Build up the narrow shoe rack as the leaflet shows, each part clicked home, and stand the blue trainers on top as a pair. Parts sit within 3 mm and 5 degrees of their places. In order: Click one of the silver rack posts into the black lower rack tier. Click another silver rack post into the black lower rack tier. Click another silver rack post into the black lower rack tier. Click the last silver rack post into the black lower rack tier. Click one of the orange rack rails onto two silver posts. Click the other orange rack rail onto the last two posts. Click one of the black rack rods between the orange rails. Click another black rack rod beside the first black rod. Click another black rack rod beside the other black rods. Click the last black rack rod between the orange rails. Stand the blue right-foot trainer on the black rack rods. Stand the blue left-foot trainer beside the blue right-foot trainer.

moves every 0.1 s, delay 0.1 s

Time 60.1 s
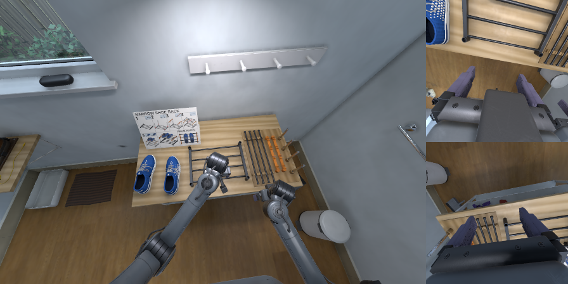C563 R571703271500600500401500489094e588650188 L508686294500600500599500511094e457652222

hold
B503499504
B510495516
B519491531
B529487544
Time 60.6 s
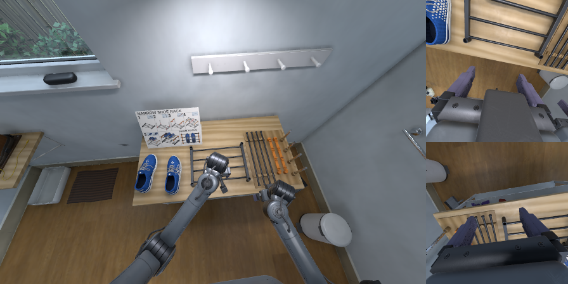C563 R569703278500600500401500484094e589649193 L505686298500600500599500516094e457652223

B536483555
B542481564
B545481569
B545481570
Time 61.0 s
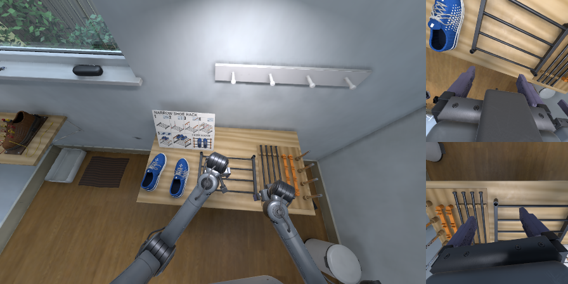C563 R561701281500600500401500483094e583648200 L497685301500600500599500517094e450650226

B543482566
B539483560
B532486551
B524489539
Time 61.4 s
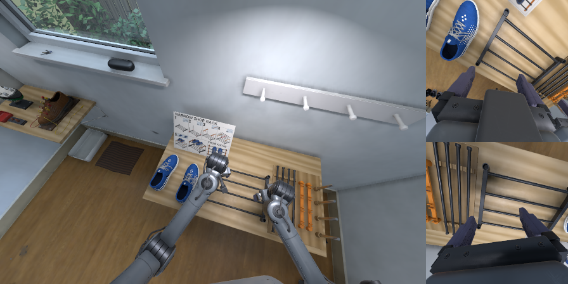C563 R568701276500600500402500483094e590648191 L504685295500600500598500517094e457651219

B515493524
B506497509
hold
hold
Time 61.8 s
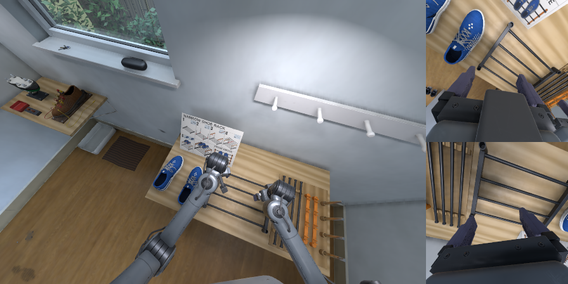C563 R571699266500600500401500488094e589646184 L507682289500600500599500512094e457648217

hold
hold
hold
hold
hold
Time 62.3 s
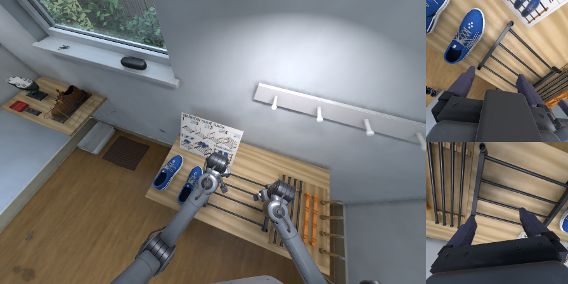C563 R571699267500600500401500488094e589645184 L507682289500600500599500512094e457648217

R500499503501498499500
R500499508502495498500
R499498514504491497500
R498496519506488495500
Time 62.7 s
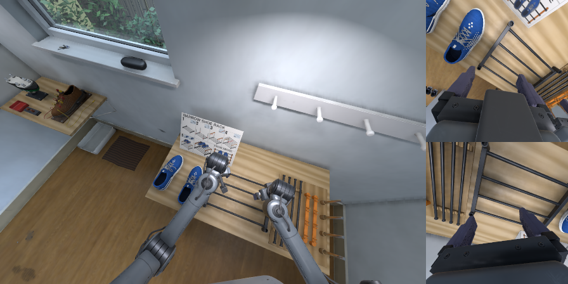C563 R570698270503600504402503480094e590646186 L507682289500600500599500512094e457648217

R497495523507484493500
R497493528509481492500e520498521
R495492532510478491500e522497523
R494491534511475489500e523495524
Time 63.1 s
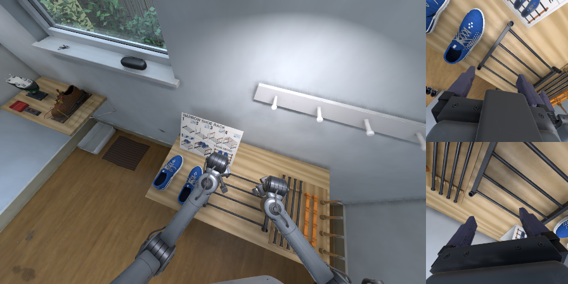C563 R568695284513597521416522451094e599645195 L507682289500600500599500512094e457648217

R492490535511472487500e525492526
R491489535512470486500e527489528
R490490534512468485500
R490491530512466484500
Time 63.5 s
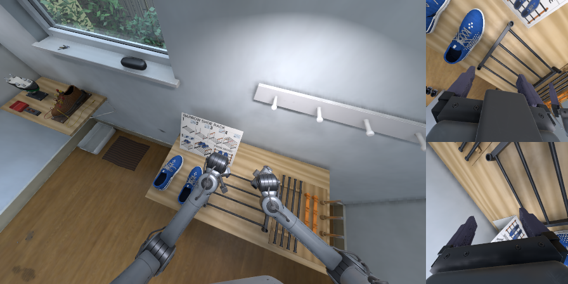C563 R564690299518587546454549426094e611640208 L507682289500600500599500512094e457648217

R491493526511465483500
R494497521509464481500e533473529
R499502515508463480500e535467529
R506506508506463480500e534462524
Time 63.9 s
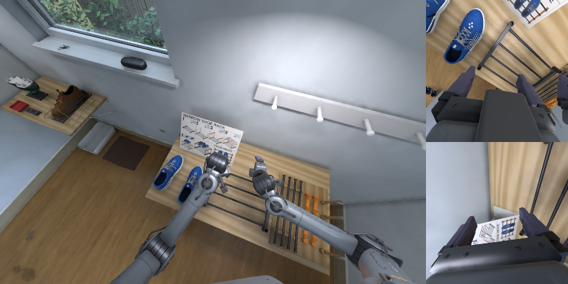C563 R563690308511574566515564425094e625628222 L507682289500600500599500512094e457648217

R514511499503465480500e532459519
R525516492500466479500e531455516
R537519486497468479500e530452512
R549520479494471480500e528449506
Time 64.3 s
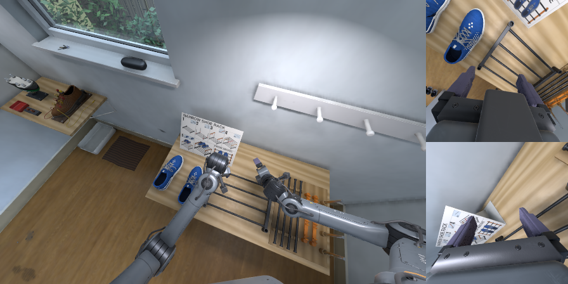C563 R573696305501573569563553443094e639609229 L507682289500600500599500512094e457648217

R560519471491474481500e525448500
R569517463489477482500e522448495
R575513456487480484500e519449489
R578508449485484487500e515451484
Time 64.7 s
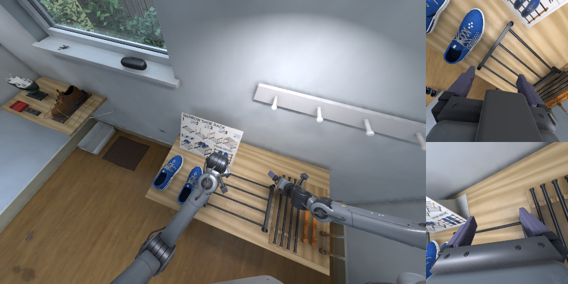C563 R603703289500583556591524466094e649586227 L507682289500600500599500512094e457648217

R577504443484488489500
R574499437484492491500
R567495431484495493500e505462472 Le500500501
R559492429485497496500e503467469
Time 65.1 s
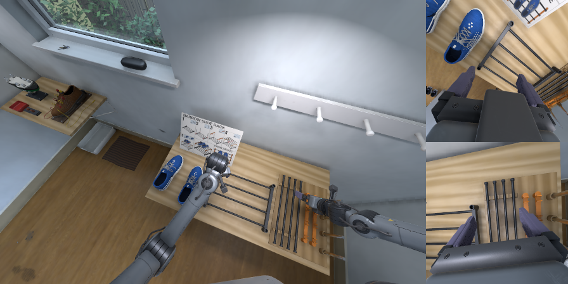C563 R636703262506593535597503476094e653567217 L507682289500600500599500512094e457648217

R550490427485500498500e500472469
R540489426486502499500e498475469
R528489432488503501500e497479471
R520489437489504503500e496482473
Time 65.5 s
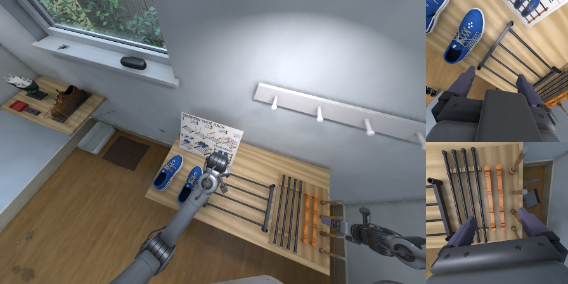C563 R654698230507599515597497474094e652555203 L507682289500600500599500512094e457647217

R513490444491504503500e495486474
R508492450493504503500e494488475
R503493458494504503500e495492481
R500495468495503503500e496494486
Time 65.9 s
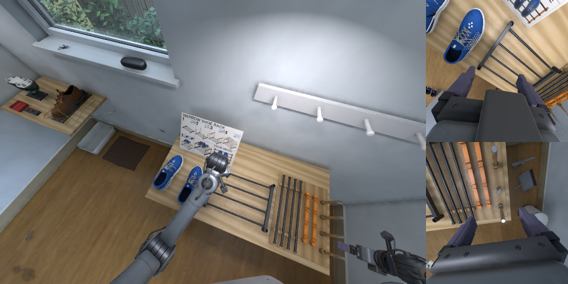C563 R658694207503600503595499468094e650550192 L507682289500600500599500512094e457648217

R499496478497502503500e497496490
R499498486498502502500e498498493
R500499493
hold
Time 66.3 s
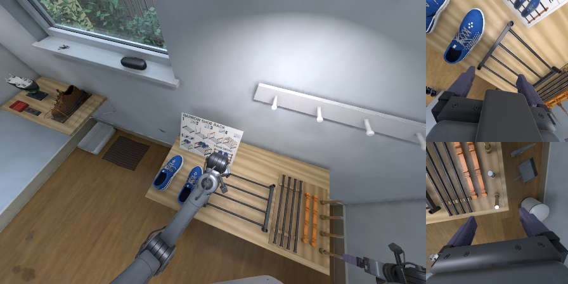C563 R658693200500600500594500466094e649549189 L507682289500600500599500512094e457648217

hold
R500519500500500500460
R500538500500500500460e512532536
R499545502500499499460e512541555
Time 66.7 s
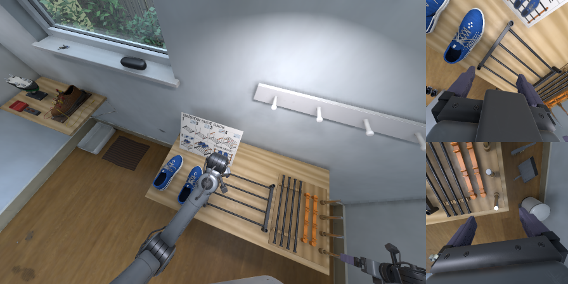C563 R658702200500600500594500466094e651556197 L507682289500600500599500512094e457648217

R500546501e506549562
R501546500500500500460
R499546499500500500470e492556540
R498540500e490547523
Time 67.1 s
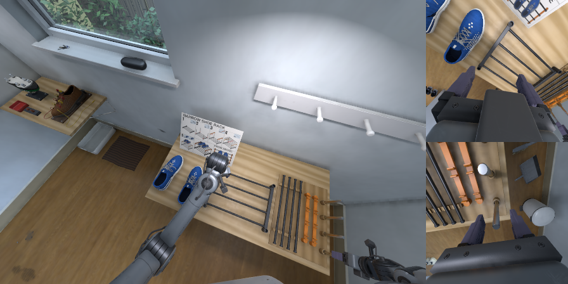C563 R658724201500600500594500466040e651579220 L507682289500600500599500512094e457648217

R497533497e491537509
R499518500
hold
hold
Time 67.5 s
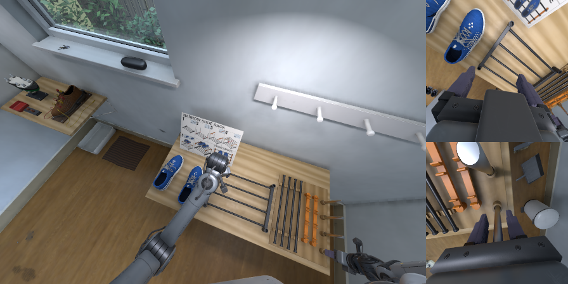C563 R658731200500600500594500466040e649589222 L507682289500600500599500512094e457648217

hold
hold
R501500500500500500460
hold
hold
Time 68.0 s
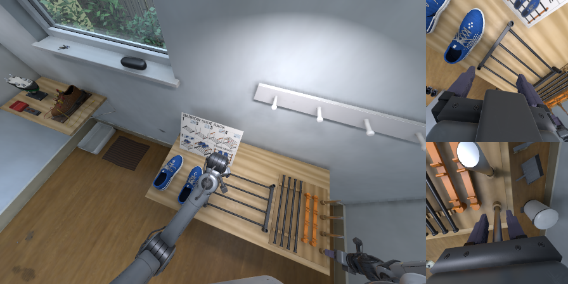C563 R658731200500600500594500466040e649589222 L507682289500600500599500512094e457648217

hold
hold
hold
hold
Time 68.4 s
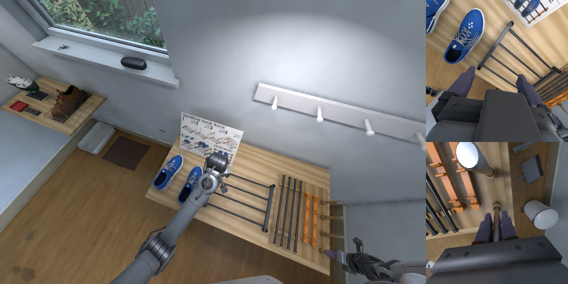C563 R658731200500600500594500466013e649589222 L507682289500600500599500512094e457648217

hold
R500496499 L496500500
R500480499 L481500499500498500500
R498464500 L465500498500496500500
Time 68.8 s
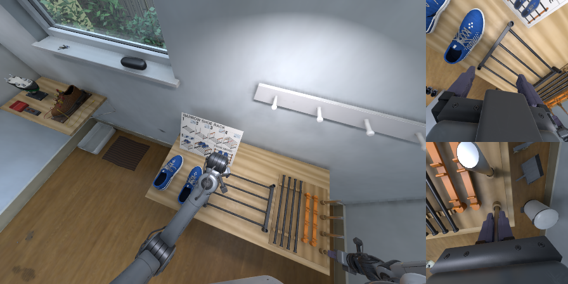C563 R658727200501600500594499466013e650585221 L504682289500600500599500513094e455648216

R491455503 L455500498500492500500
R481457507e506450481 L450500498500488500500e488502492
R467470512 L448500498500486500500e479503484
R456483516 L448501497500485500500
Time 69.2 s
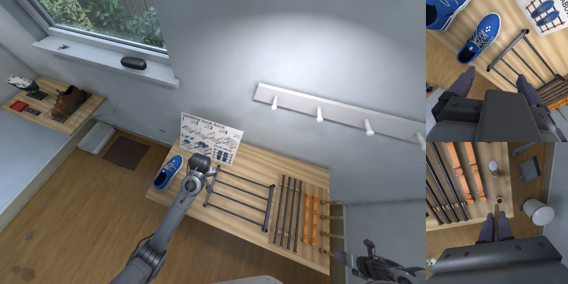C563 R650710203501600500594499466013e653565214 L483682288501600500596499529094e446650209

R449494518 L447500497500485501500
R449499518 L448500498500486501500
R450501518 L449500498500486500500
R449501518 L449500498500486500500
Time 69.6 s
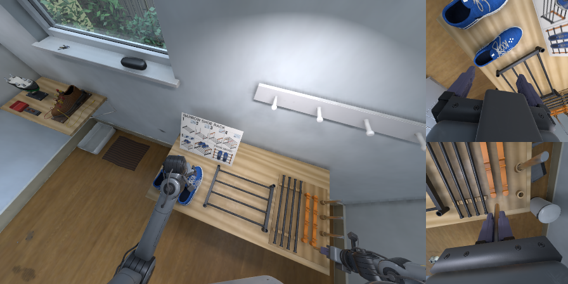C563 R630708210501600500594499466013e653566215 L462682287500600500588500548094e439651202

R449501518 L449500498500486501500
R449501518 L448500498500486501500
R449501518 L449500498500486500500
R450501517 L449500498500486500500
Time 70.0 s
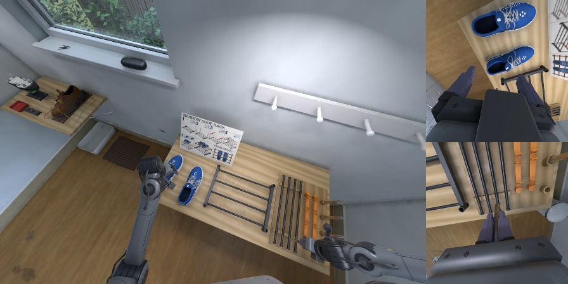C563 R604708219500600500594500466013e652576220 L436682286501600500574499568094e435651199

R450500518 L449500498500486501500
R449500518 L449500498500486501500
R449501518e483538529 L450500498500487501500
R449501518e477540534 L453500498500489500500
